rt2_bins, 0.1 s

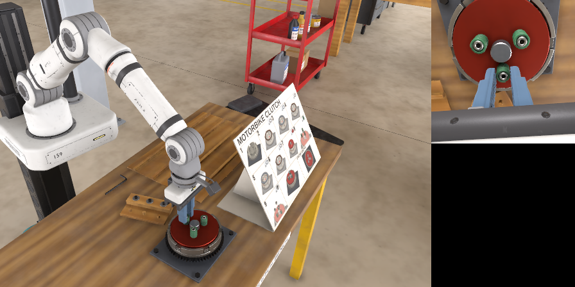R 704 53 98, -1 0 -100, 19 -98 0, 18. Base. Camera 1215 -395 803, -56 60 -57, 72 69 3

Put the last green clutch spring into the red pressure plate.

0 128 128 128 128 128 128 179 128 128 128
